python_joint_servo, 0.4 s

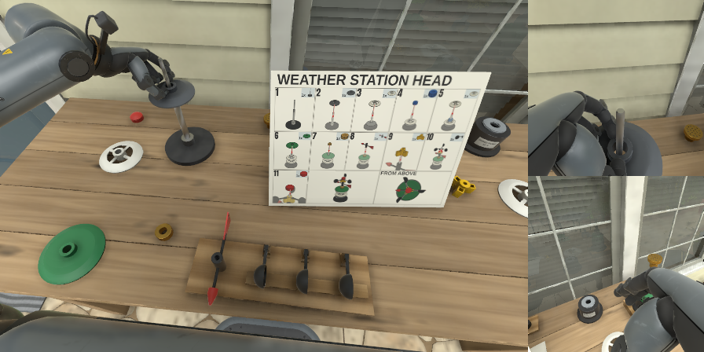R joints -43 75 77 114 93 -81 59, 397 -553 1123, 34 45 -82, 71 -70 -9, 96, tips 17 -13 122, 29 106 123, 6 107 125, -18 107 121. L joints 23 82 -17 118 81 -54 62, 586 265 951, 1 -56 -83, -98 -17 10, 12, tips 18 -27 107, 26 -66 109, 6 -45 64, -14 -43 57. Torso joints 546. Base. Head 5 54. Camera 123 7 1291, 58 5 -81, 9 -100 0
right.servo_j([-0.758, 1.304, 1.349, 1.991, 1.629, -1.418, 1.034])
right.gripper.move(0.096)
right.move_thumb(0.017, -0.013, 0.122)
right.move_index(0.029, 0.106, 0.123)
right.move_middle(0.006, 0.107, 0.125)
right.move_ring(-0.018, 0.107, 0.121)
left.servo_j([0.396, 1.437, -0.289, 2.067, 1.412, -0.939, 1.084])
left.gripper.move(0.012)
left.move_thumb(0.018, -0.027, 0.107)
left.move_index(0.026, -0.066, 0.109)
left.move_middle(0.006, -0.045, 0.064)
left.move_ring(-0.014, -0.043, 0.057)
torso.move(0.546)
base.move(0.000, 0.000, 0.000)
head.move(0.090, 0.948)

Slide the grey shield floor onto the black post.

right.move_index(0.029, 0.106, 0.124)
left.servo_j([0.381, 1.425, -0.304, 2.067, 1.385, -0.919, 1.085])
left.gripper.move(0.000)
left.move_thumb(0.019, -0.032, 0.106)
left.move_index(0.025, -0.061, 0.107)
left.move_middle(0.006, -0.045, 0.065)
left.move_ring(-0.013, -0.043, 0.057)
